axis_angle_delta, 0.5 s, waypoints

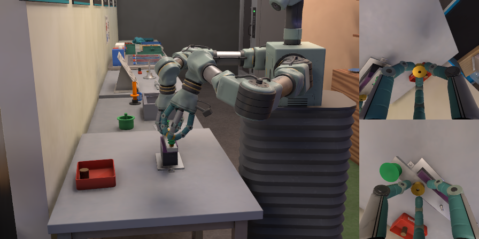R 492 62 123, 2 -10 -99, -43 90 -10, 39, tips 0 -28 147, 24 13 146, -24 14 147. L 447 344 190, 39 12 -91, 1 99 14, 24, tips 0 21 146, 17 -9 146, -18 -10 146. Base. Camera 311 1575 579, 9 -96 -27, -100 -9 -1

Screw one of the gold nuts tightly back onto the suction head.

right position: 0.0 0.0 0.1; rotation: -0.02 0.10 0.99 68.1; gripper: 4.0; thumb: 0.0 0.0 0.0; index: 0.0 0.0 0.0; middle: -0.1 0.0 0.0
left position: 0.0 0.0 0.0; gripper: 0.9; thumb: 0.1 -1.4 -0.6; index: -1.3 1.2 -0.8; middle: 1.0 0.8 -0.5
base: 0.0 0.0 0.0
